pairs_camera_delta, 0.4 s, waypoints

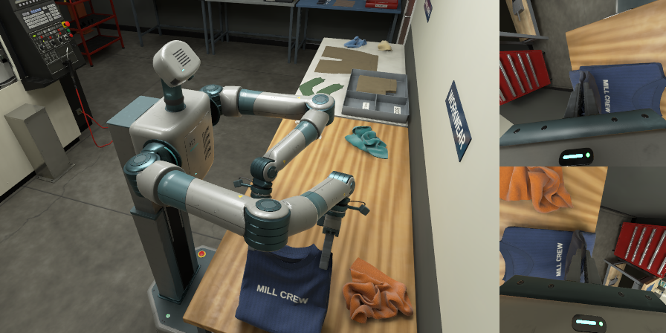R 232 305 1038, -15 97 18, -28 13 -95, 8. L 10 262 1097, -14 97 17, 28 -13 95, 7. Base. Camera 1941, -2 -77 -63

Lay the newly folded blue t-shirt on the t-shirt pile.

R: position x=+38 y=+23 z=+160 rotation rx=-11.0 ry=-2.1 rz=+2.8 grip=-2 | L: position x=+39 y=+22 z=+160 rotation rx=-10.8 ry=-2.2 rz=+3.0 grip=-1 | base forward=+0 left=+0 turn_left=+0.0
